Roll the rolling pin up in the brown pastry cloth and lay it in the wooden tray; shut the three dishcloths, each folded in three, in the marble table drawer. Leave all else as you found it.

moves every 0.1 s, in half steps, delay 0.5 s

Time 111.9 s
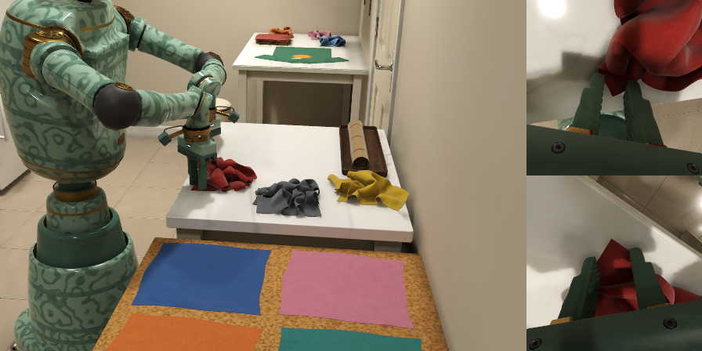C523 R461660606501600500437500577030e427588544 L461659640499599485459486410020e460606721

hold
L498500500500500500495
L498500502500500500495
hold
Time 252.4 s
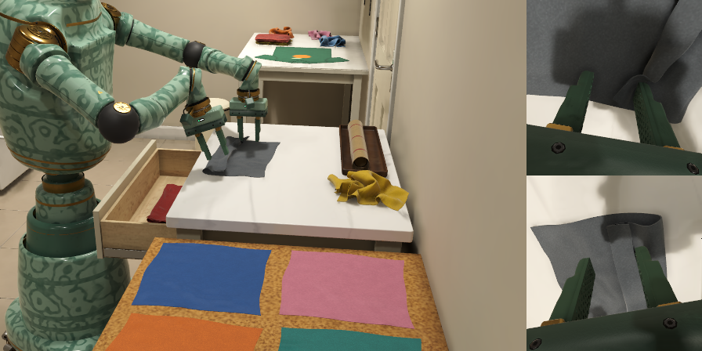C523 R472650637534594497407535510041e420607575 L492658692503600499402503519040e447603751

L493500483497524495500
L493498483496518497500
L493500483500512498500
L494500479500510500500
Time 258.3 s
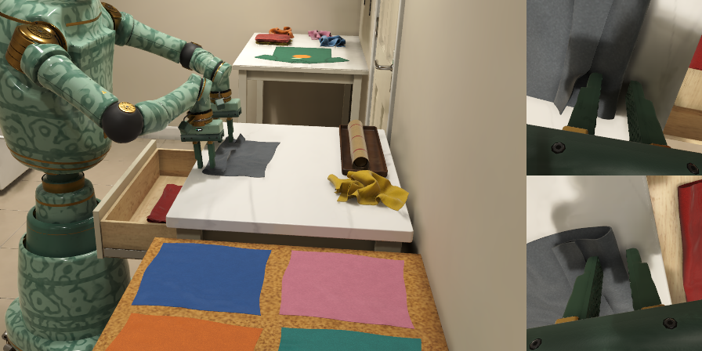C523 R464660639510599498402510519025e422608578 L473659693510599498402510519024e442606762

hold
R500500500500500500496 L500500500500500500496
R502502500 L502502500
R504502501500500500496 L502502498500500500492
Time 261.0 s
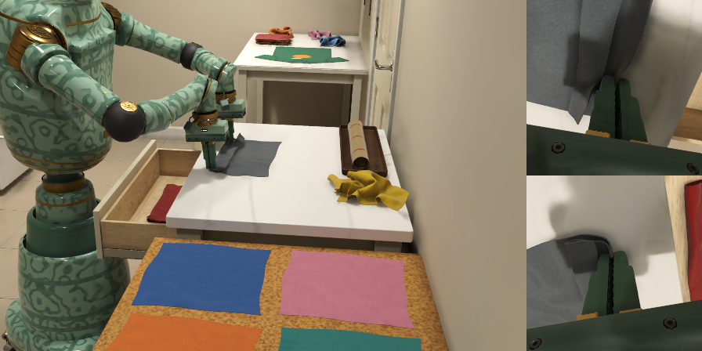C523 R467659639508600499402509519003e422607579 L477659693508600499402508519002e443606760

R519476495501500506500 L519474497501500506500
R521476494501500508500 L519476497503500507500
R523478496501500508500 L521478498503500509500
R523480496503500509500 L521480498503500509500
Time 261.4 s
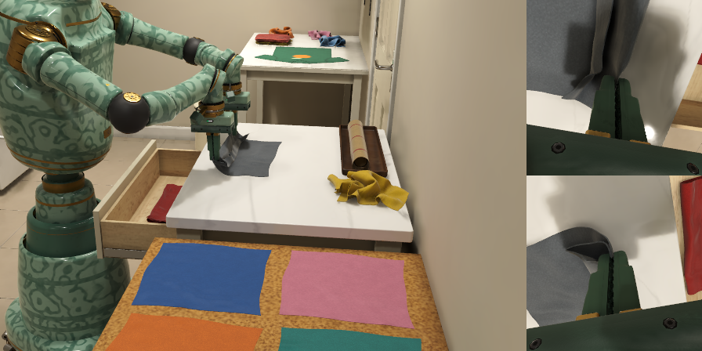C523 R470652638503600500402504519003e425602580 L479652692503600500402503519002e446601758

R523480494503500509500 L523480498503500509500
R525480494501500508500 L523480496503500509500
R525484494501500508500 L523484498501500508500
R523486496501500508500 L521488498501500508500
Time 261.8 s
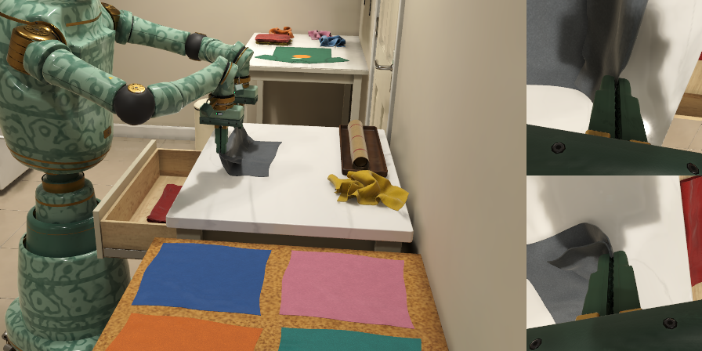C523 R475647637498600501402498519003e428598582 L484647692498600501402497519002e448597755

R517490497501500506500 L515490497501500506500
R511494498 L509492497
R506496499500500500500 L504494501502500500500
hold
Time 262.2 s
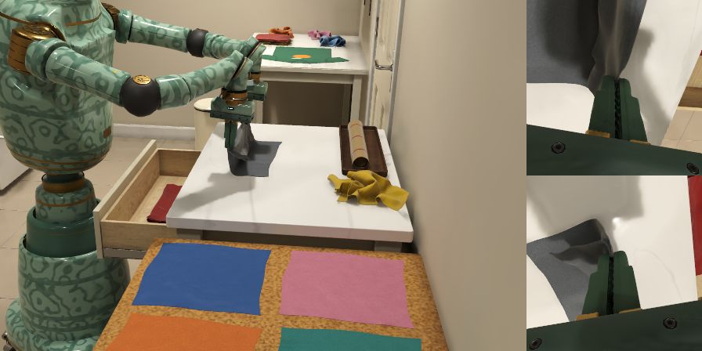C523 R481643636491600502402490519003e431594587 L489643691490599502402490519002e451592748

L500500500500500500500
hold
hold
hold
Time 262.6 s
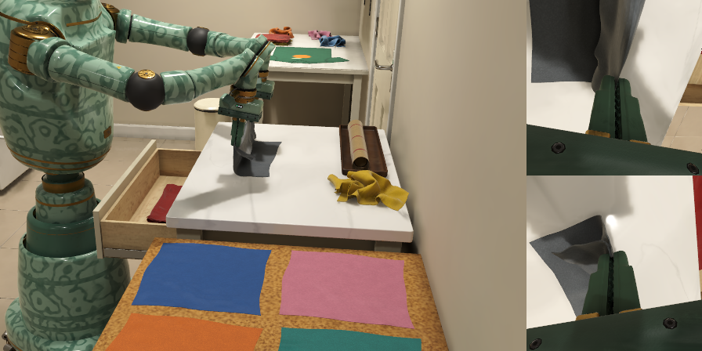C523 R484641635487599503403486519003e433592591 L492641690486599503403486519002e452590744

hold
hold
hold
hold
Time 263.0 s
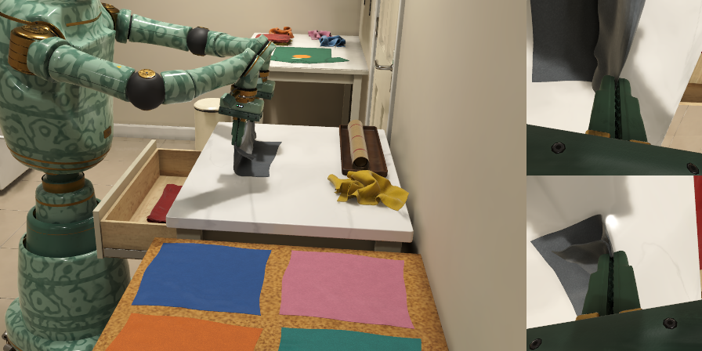C523 R485641635487599503403486519003e434592591 L492641690486599503403486519002e452590743

hold
hold
hold
R496498499500500502500 L498498502
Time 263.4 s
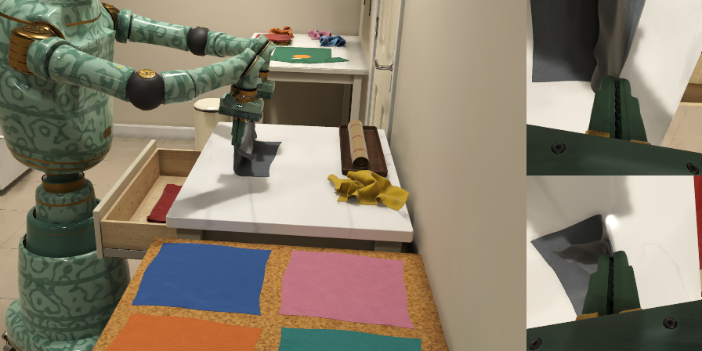C523 R485641635487599503403486519003e434592591 L492641690486599503403486519002e452590743

R492498501501500506500 L490498500501498504500
R486498502502498511500 L482498501502498511500
R475498504501496516500 L471498503501498516500
R469498505502496521500 L465496504502496521500
R467498504504496523500 L460496505504496521500
R467498504504496523500 L460498505504496521500
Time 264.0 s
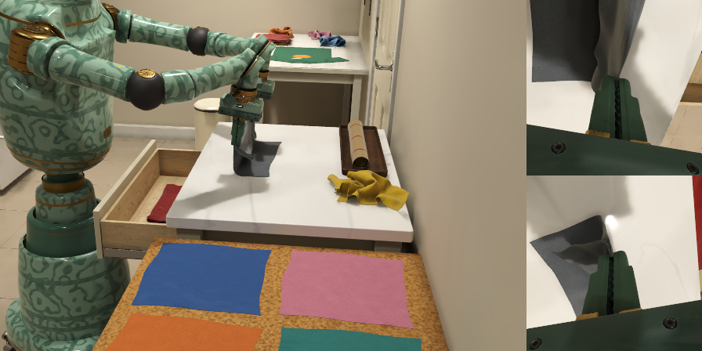C523 R484641635486599503403485519003e434592591 L492641690486599503403485519002e452590743

R467496504502496521500 L460498505502496523500
R464498506502496521500 L459498505502496523500
R462500506502496523500 L457500505502496523500
R463502504502496523500 L458502507502496521500
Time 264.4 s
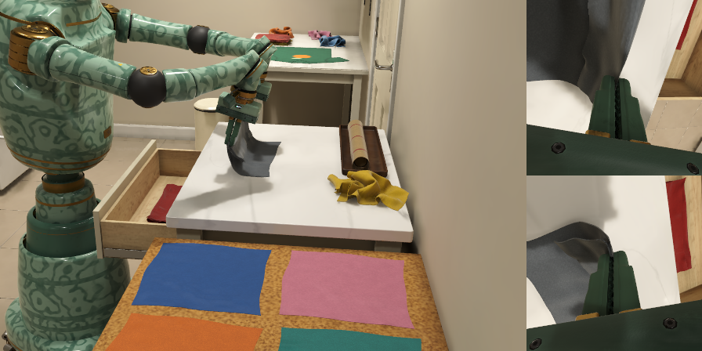C523 R479641636472596505405472516003e434590592 L486641691473596505405472516002e452589743

R467502504502496521500 L462502506503496519500
R469504503501498518500 L464504506503498519500
R475502502502498513500 L471504505502498514500
R483502503503498509500 L479502502500498510500
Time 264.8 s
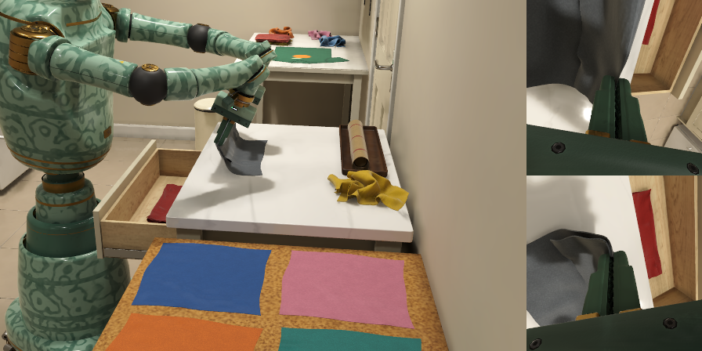C523 R471641637457590506411456512003e435589593 L477641692457590506411457512002e452588743

R489500502501500506500
R496500499
hold
hold
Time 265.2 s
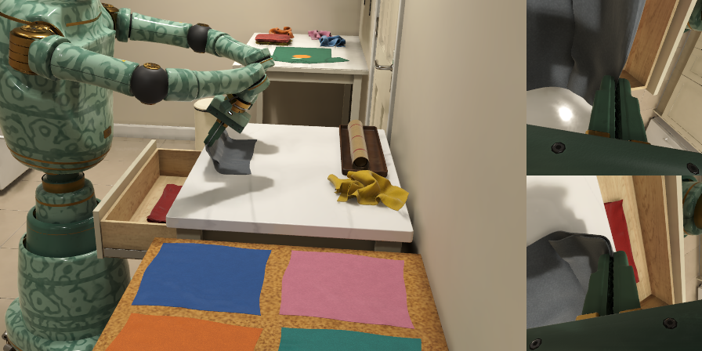C523 R464642638444583506418444510003e435589595 L469642694445583506418444509002e452588745

hold
hold
hold
hold
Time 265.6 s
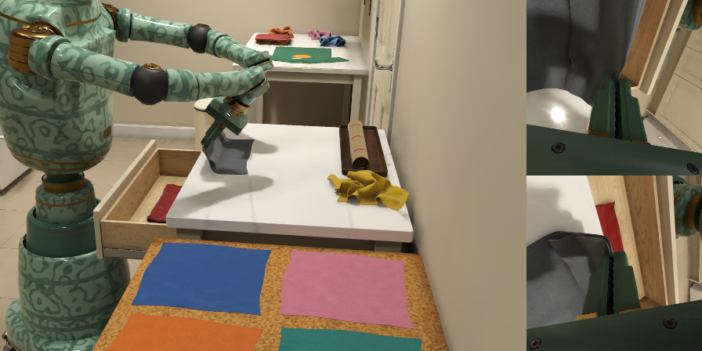C523 R463642638441580506420441509003e435589595 L467642694442581506419442509002e452588745

R500506502 L498504502
R500512502 L498510502502500502500
R500518500500498500500 L502514500
R502520498 L504516499502500502500
R506518499500500502500 L508514499
R510514500 L512510500
R516510499500500498500 L516506499
R523506498499500496500 L521504498500500498500
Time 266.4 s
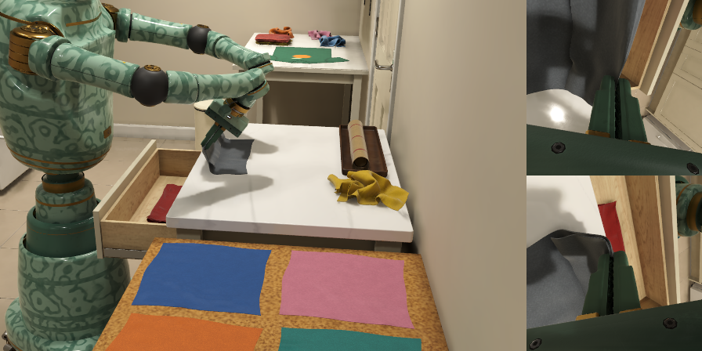C523 R463644638441580506420441509003e435590595 L467644694441580506420441508002e452589745

R525502496499500494500 L523504498499500494500
R523500498499500492500 L522502500499500492500
R523500498498500489500 L522502500499500492500
R523500498498500489500 L525502498500500490500
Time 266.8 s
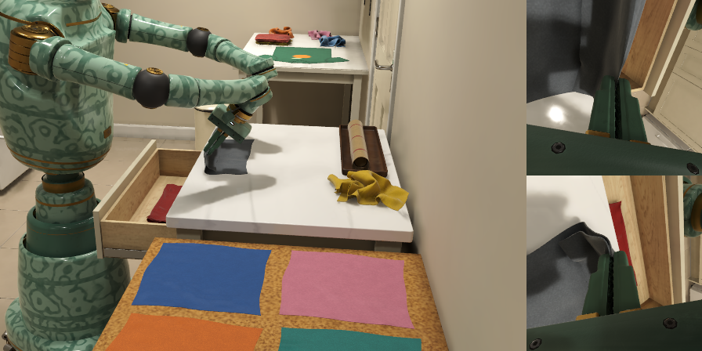C523 R465648638440580506421440508003e436593598 L469647694440580507421440508002e452591742

R523498498499498492500 L523502498499500492500
R520498500499500494500 L519500497499500492500
R516498499499500494500 L514500498499500494500
R511498498 L510500500499500496500
